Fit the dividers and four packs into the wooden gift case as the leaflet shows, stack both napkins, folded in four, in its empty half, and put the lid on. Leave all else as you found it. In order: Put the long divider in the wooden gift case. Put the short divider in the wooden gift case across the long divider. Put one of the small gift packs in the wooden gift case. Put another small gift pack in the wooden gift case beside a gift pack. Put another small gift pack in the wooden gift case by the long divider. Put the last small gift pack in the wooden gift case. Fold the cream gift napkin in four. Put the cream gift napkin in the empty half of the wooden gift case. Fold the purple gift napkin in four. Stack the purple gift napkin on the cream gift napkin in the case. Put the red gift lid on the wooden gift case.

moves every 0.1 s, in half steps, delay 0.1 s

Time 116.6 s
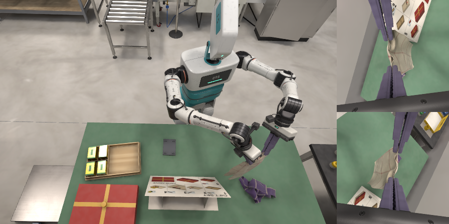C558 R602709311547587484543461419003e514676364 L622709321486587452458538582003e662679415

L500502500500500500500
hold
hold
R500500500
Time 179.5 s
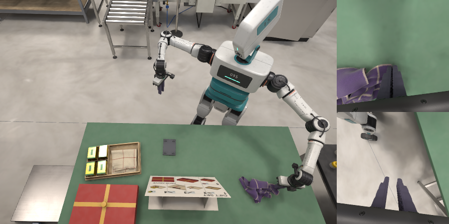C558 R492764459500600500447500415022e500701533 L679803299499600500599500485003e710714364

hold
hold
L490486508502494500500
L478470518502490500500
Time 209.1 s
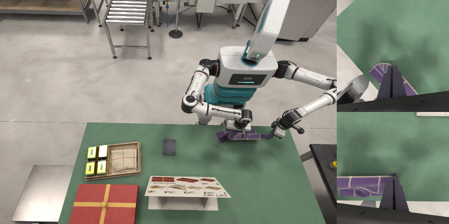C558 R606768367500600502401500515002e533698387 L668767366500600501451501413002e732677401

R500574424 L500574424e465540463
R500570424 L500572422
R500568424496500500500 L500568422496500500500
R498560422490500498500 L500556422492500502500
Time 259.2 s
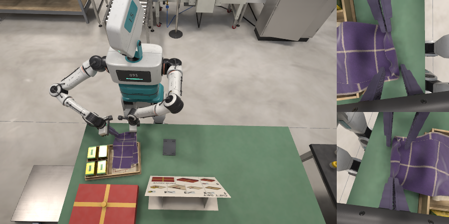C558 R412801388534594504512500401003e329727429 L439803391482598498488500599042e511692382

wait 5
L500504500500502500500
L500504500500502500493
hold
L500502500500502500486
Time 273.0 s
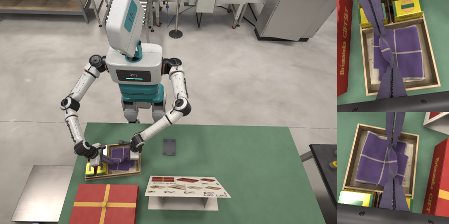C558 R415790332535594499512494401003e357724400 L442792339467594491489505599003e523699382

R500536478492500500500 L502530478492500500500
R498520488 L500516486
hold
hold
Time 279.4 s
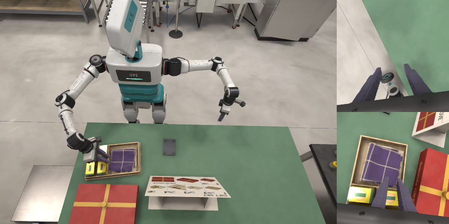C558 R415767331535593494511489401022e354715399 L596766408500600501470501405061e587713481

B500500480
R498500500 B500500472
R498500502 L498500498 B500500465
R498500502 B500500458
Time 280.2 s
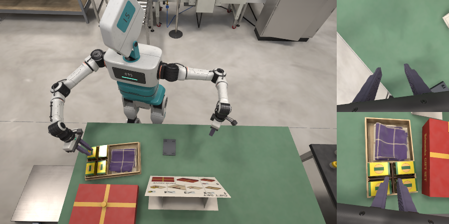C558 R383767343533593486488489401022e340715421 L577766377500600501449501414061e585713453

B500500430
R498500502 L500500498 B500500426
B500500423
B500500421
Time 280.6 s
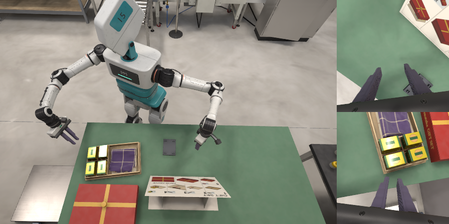C558 R356767362529593479467489406022e331715447 L552766352501600501430501428061e578713425

B500500419
B500500419
B500500419
B500500421
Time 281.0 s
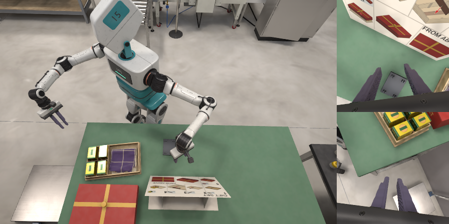C558 R331767390523593472445489417022e328715478 L519766331501600501415501448061e562713396

B500500423
B500500425
B500500429
B500500433
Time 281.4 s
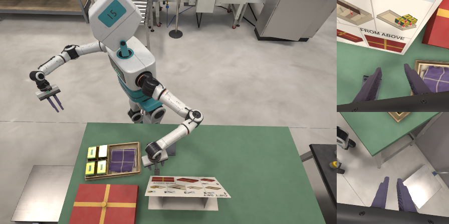C558 R315767422516593468427489433022e333715508 L483766320501600500405501469061e540713372

B500500438
R500500498 B500500444
L502500500 B500500450
B500500457
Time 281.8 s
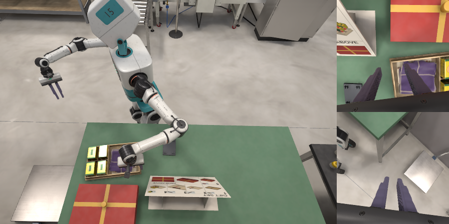C558 R307767448510593465416489447022e342715531 L454766317501600500401501487061e519713357

B500500464
B500500471
R500500498 L502500500 B500500479
B500500487
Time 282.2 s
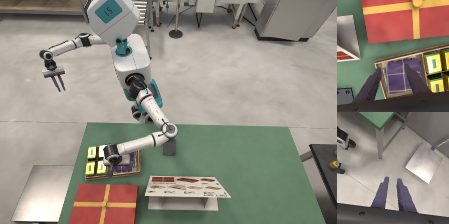C558 R305767464506593465411489457022e349715543 L438766318501600500400501498061e505713351

R502500498 L502502500 B501500495
B509500498
L500500500500498500500 B521500497
B528500495
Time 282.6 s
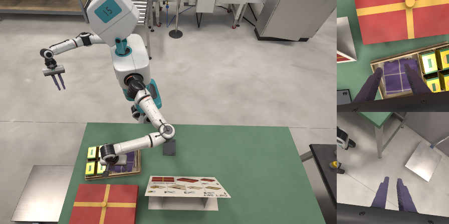C558 R303767465505593465410489458022e349715545 L434766318500600500400500499061e501713350

B524500496
L502500500
hold
hold
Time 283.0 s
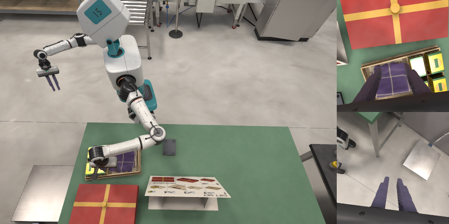C558 R295768464505593465409490459022e341715544 L424766315501600500400501500061e490713346

hold
hold
hold
hold
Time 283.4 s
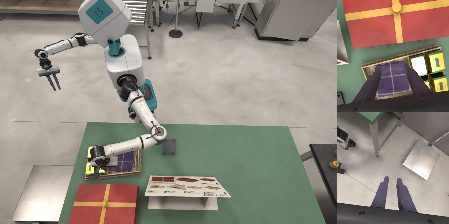C558 R295767464505593465409489459022e341715544 L425766316501600500400501500061e491713347

hold
L498500496
L496502478
L491504454
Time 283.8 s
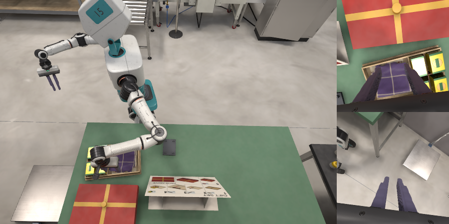C558 R295767464505593465409489459022e341715544 L424766315501600500400501500061e491713347

L484508424
L478510400500502500500
L476510385
L476512383
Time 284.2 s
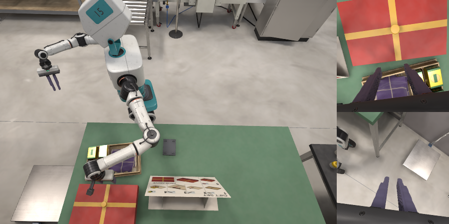C558 R295767464505593465409489459022e341715544 L421768296501600501400501501061e482708341

L476514389498502502500
L480520402
L487528434
L493534468
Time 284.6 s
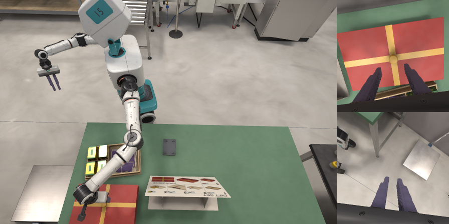C558 R295767464505593465409489459022e341715544 L416772274500600502400500501061e463700334

L498524488
hold
L500500500
hold
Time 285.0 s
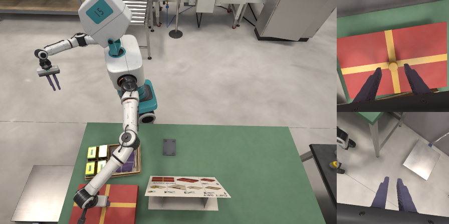C558 R295767464505593465409489459022e341715544 L416776272500600501400500501061e458700333

L500502500
L500518500
L500536500
L500542500
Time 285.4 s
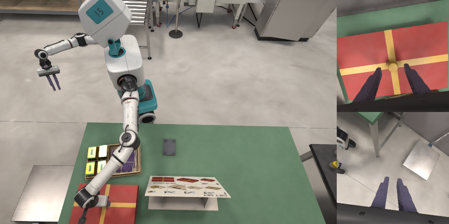C558 R295767464505593465409489459022e341715544 L416778272500600500400500501061e458700333

L498540500
L498530500
L500518500
L500508500
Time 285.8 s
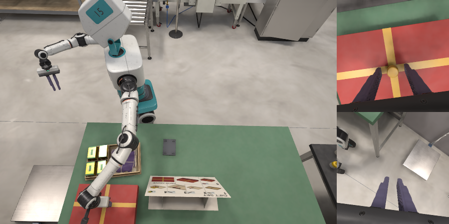C558 R295767464505593465409489459022e341715544 L415786272500600501400500501061e455701333

hold
L500500500
L500500500500500500460
L500500500500500500460
L500500500500500500460
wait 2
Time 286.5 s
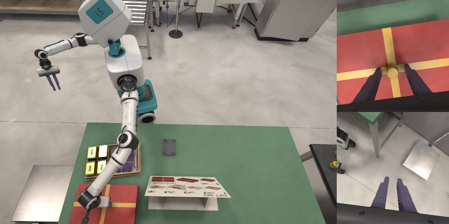C558 R295767464505593465409489459022e341715544 L415787272500600500400500501056e455702333

L500500500500500500460
L500500500500500500490
L500500500500500500490
L500500500500500500490
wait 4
L500478500
L500450502
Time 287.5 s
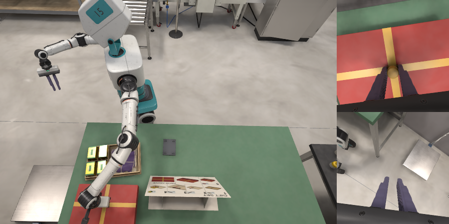C558 R295767464505593465409489459022e341715544 L415787272500600500400500501029e455702333

L500420504
L500404512
L499420548500498500500
L498448588500494500500
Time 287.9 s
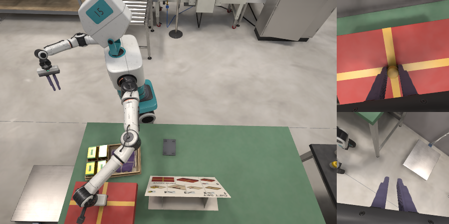C558 R295767464505593465409489459022e341715544 L415771273500600500400500501029e460700333

Re500498500 L498474612502494500500e578536524
L497492624504494500500
L495500630504494500500
L499502630504494500500
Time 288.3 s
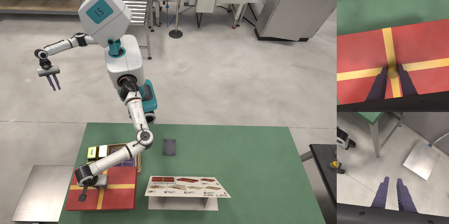C558 R295767464505593465409489459022e341715544 L415764295500600499400500497029e476707338

L497500630504494500500e536524521
L497502628504492500500e530522519
L497502624504494500500e522514514
L500504614504496500500e514508510
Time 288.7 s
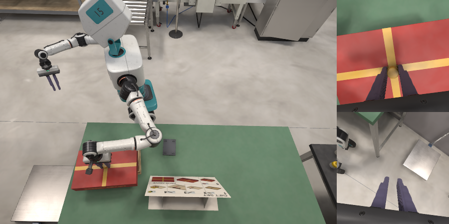C558 R295767464505593465409489459022e341715544 L414764323500600498400500491029e486712343

L498516578504496498500e508504504
L499526540
L500520516
hold
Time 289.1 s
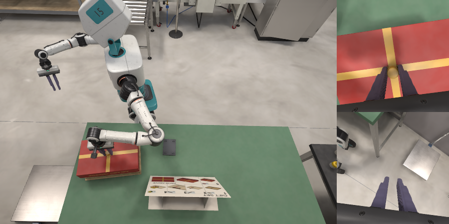C558 R295767464505593465409489459022e341715544 L414767340500600500401500488029e488713345

hold
hold
L498514502
L498530502
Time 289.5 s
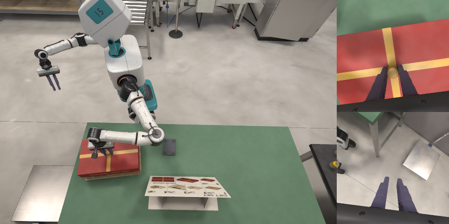C558 R295767464505593465409489459022e341715544 L414768341500600500401500488029e488713345

L500532500
L500528500500500502500
L500522500
L500516502
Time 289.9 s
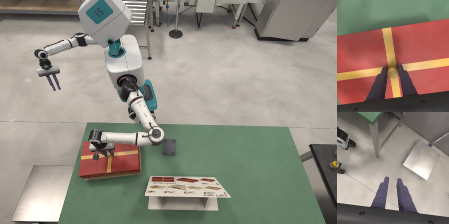C558 R295767464505593465409489459022e341715544 L414774341500600500401500488029e489712345

L500508500
hold
L500498500
hold
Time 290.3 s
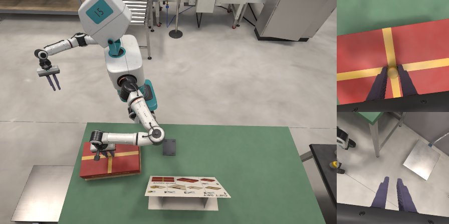C558 R295767464505593465409489459022e341715544 L414777341500600500401500488029e489712345

hold
L500504500
L500508500
L500510500
L500510500
L500510500e498504500
